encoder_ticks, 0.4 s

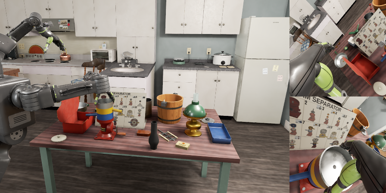R joints 99 39 -99 94 60 -77 81, 612 -199 262, -1 1 -100, 94 -35 -1, 96, tips 15 -19 119, 21 112 120, 4 111 123, -13 108 121, -28 104 102. L joints 131 23 -75 81 90 -106 58, 484 80 611, 0 0 -100, -100 0 0, 96, tips 15 29 113, 21 -122 114, 4 -122 115, -13 -123 111, -29 -119 91. Torso joints 429. Base. Camera -537 -1082 748, 86 42 -30, 44 -90 1
3173,2491,921,3117,2726,1171,2967,96,15,-19,119,21,112,120,4,111,123,-13,108,121,-28,104,102,3536,2308,1189,2966,3067,845,2708,96,15,29,113,21,-122,114,4,-122,115,-13,-123,111,-29,-119,91,429,0,0,2048

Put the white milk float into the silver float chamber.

3187,2490,932,3119,2739,1155,2959,96,14,-24,117,21,112,121,4,111,123,-13,109,120,-28,107,100,3536,2308,1190,2966,3067,845,2708,96,16,29,113,21,-122,114,4,-122,115,-13,-123,112,-29,-119,91,429,0,0,2048
